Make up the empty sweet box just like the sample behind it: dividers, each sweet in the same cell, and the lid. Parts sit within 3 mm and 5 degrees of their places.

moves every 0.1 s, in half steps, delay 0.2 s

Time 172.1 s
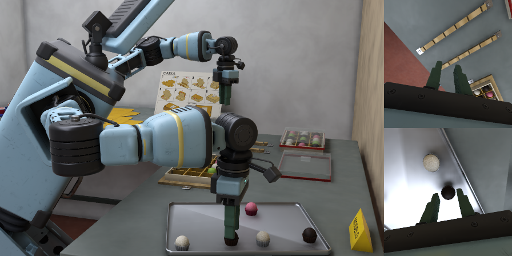C512 R524608481500600500473500404035e451555456 L533575691500600500547500412025e460526717

hold
R500500500501500498497
R500500500501500498496
hold
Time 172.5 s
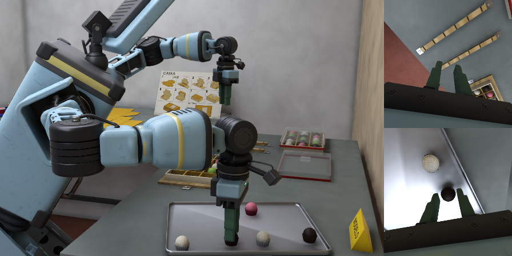C512 R524609481500600500473500404035e451555456 L533575691500600500547500412025e460526717

R500500500500500500497
hold
R500500500500500500497
hold
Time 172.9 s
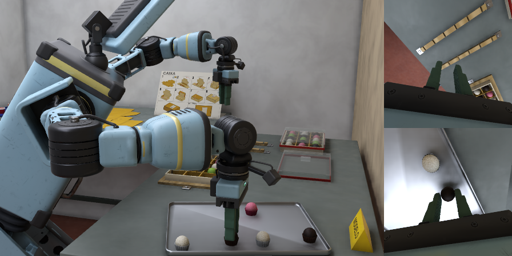C512 R524609481501600500473501404028e451555456 L533575691500600500547500412025e460526717

hold
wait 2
R500488500
R499474502
R498458513
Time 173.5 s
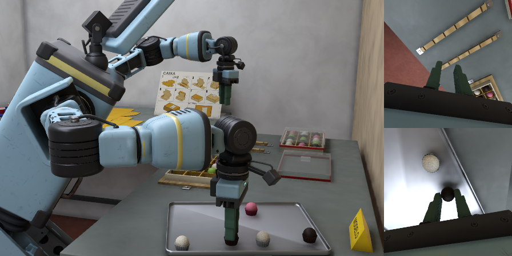C512 R524609481501600500473501404026e451555456 L533575691500600500547500412025e460526717

R495448531
R491454562499500502500
R487466588e526476511
R485476602e531470515
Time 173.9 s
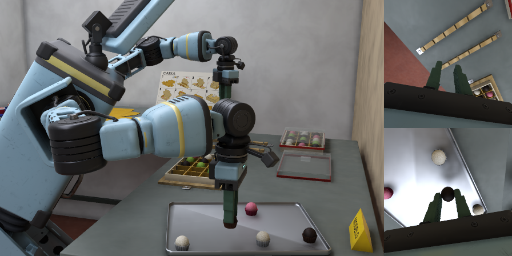C512 R524599486501600500473501404026e451554457 L533575691500600500547500412025e460526717

R482480605
R482486605
R485488605
R484492606
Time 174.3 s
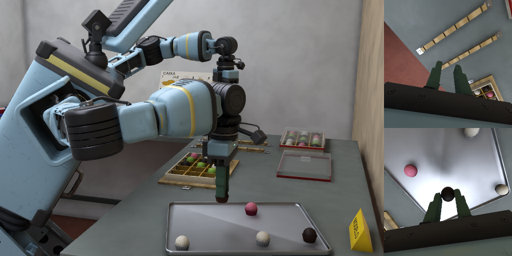C512 R520594511500600500473500404026e461547461 L533575691500600500547500412025e460526717

R483492608e556462542
R482494605
R482494605
R484498606
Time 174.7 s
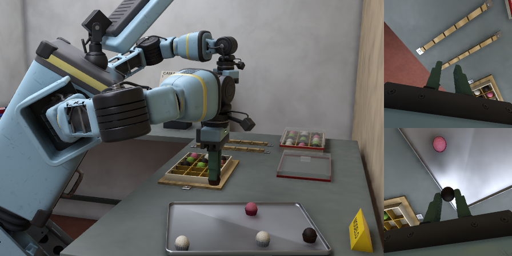C512 R516592531500600500473500404026e470542467 L533575691500600500547500412025e460526717

R484500606e559466569
R486500607
R484500606
R483504608
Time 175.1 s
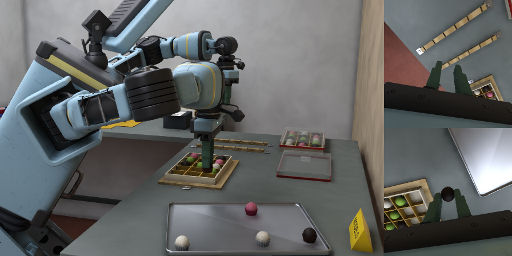C512 R513592554500600500473500404026e483534480 L533575691500600500547500412025e460526717

R485508605
R484512603e542486593
R484516599e534484595
R487522584e527496583
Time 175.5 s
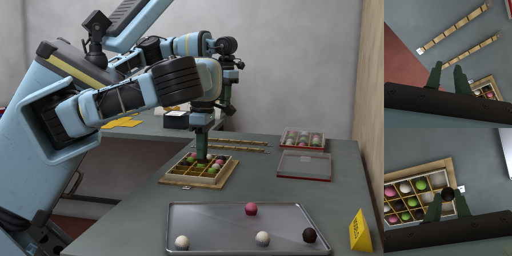C512 R509593578500600500473500404026e495530499 L533575691500600500547500412025e460526717

R491526565
R495526535
R498522513
R499514502
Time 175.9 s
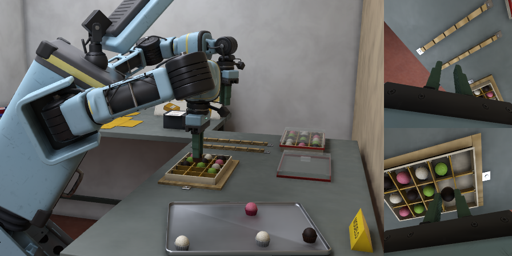C512 R506598594500600500473500404026e501529517 L533575691500600500548500412025e460526717

hold
R501500498
hold
hold
R500504500
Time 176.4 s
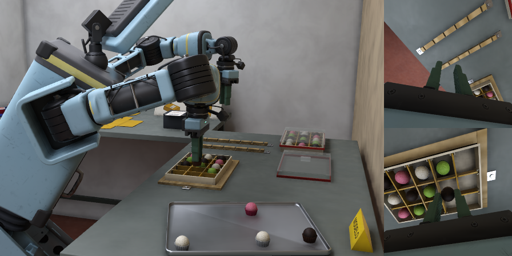C512 R506601595500600501473500404026e502531519 L533575691500600500547500412025e460526717

R500512500
R498522499
R500526497
R500524500
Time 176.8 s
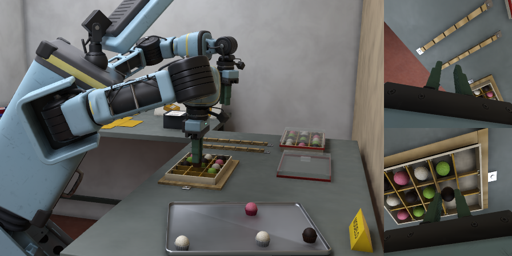C512 R506603595500600501473500404026e502531519 L533575691500600500547500412025e460526717

R500520500
R500516500
R500510500500500500504
hold
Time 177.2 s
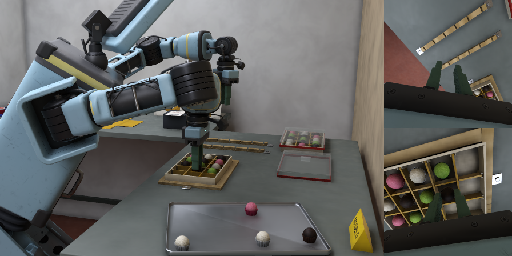C512 R506608595500600501473500404026e503534519 L533575691500600500547500412025e460526717

hold
hold
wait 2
R500488500
R501474496
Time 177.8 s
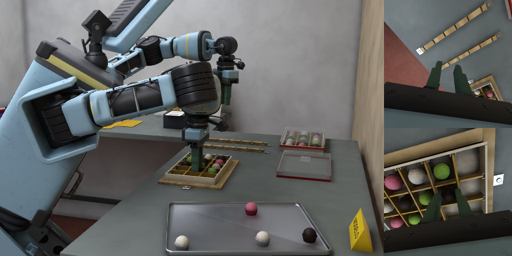C512 R506608595500600501473500404030e504535519 L533575691500600500547500412025e460526717

R506462477
R514458456500500500504
R522462430
R527472409e467494415
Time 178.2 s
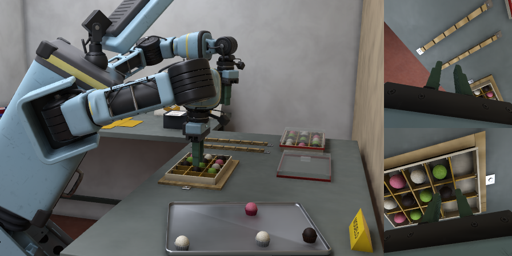C512 R507602592500600501473501404030e502532517 L533575691500600500547500412025e460526717

R530480399e460498411
R531484397
R532488395
R529492396
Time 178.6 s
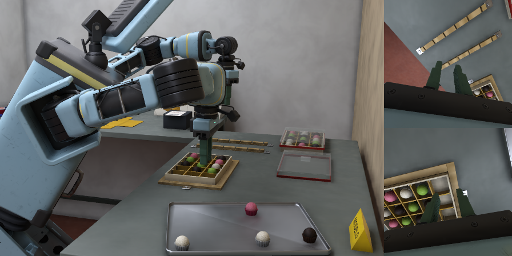C512 R513596572500600501473501404034e495531499 L533575691500600500547500412025e460526717

R529494396
R532494395e450518438
R534496397e452516447
R531498397e455518453
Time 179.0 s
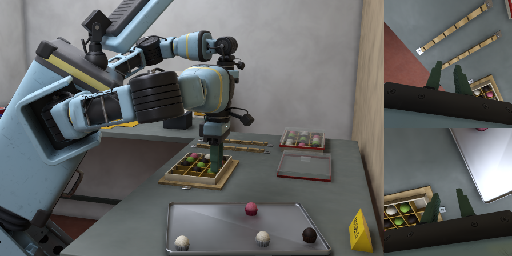C512 R520595549500600501473501404034e485536482 L533575691500600500547500412025e460526717

R531500397
R532500395
R532502395
R531506397
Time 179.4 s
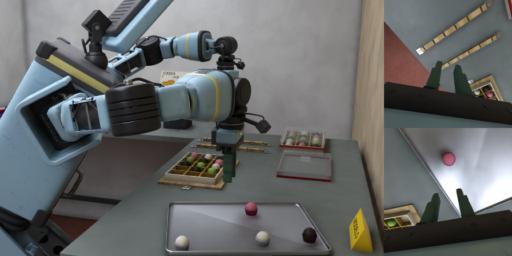C512 R527594526500600501473501404034e475540471 L533575691500600500547500412025e460526717

R531508397
R532510398e479512485
R531514400e487508491
R529518403e490506493
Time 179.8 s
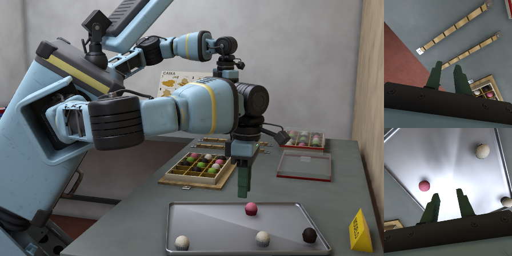C512 R534595504500600501473501404034e468545465 L533575691500600500547500412025e460526717

R526522418
R522524435
R512526462
R504522483
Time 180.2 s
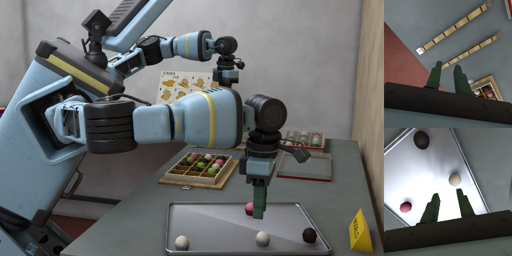C512 R540600484500600501473501404034e465547463 L533575691500600500547500412025e460526717

R502512494
R501504498
hold
hold
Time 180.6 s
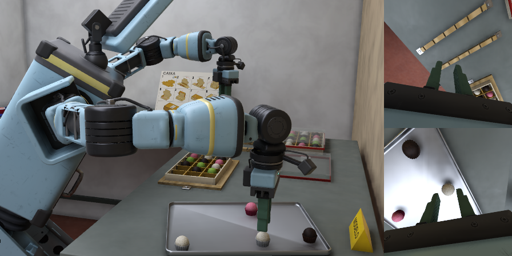C512 R541603480500600500473500404034e465548463 L533575691500600500547500412025e460526717

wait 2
R499506502
R497516500
R498522499
R500524500
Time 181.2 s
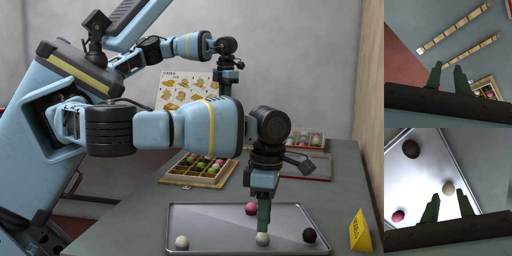C512 R541604480500600500473500404034e465548463 L533575691500600500547500412025e460526717

R500520500
R500512500
R500504500
hold
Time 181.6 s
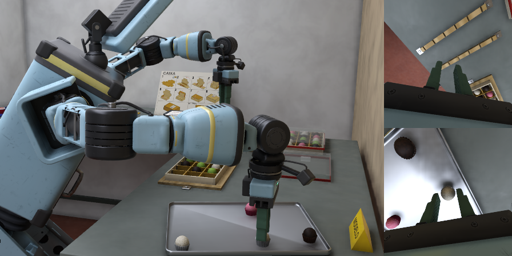C512 R541609480500600500473500404034e465550463 L533575691500600500547500412025e460526717

R500500500500500500497
R500500500500500500496
hold
R500500500500500500497
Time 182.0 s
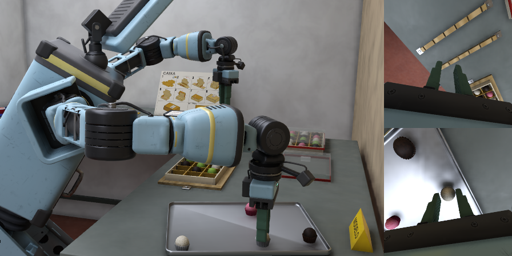C512 R541609480500600500473500404030e465550463 L533575691500600500547500412025e460526717

hold
R500500500500500500497
hold
hold
